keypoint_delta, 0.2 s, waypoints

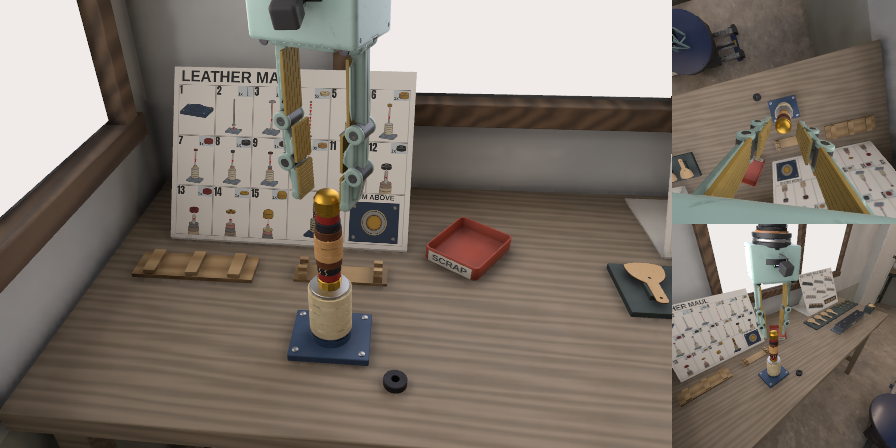R -17 307 547, 1 100 0, -88 1 47, 50. Camera 562, -1 56 83, 100 2 0

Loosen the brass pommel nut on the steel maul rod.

R501510499498500502498500502
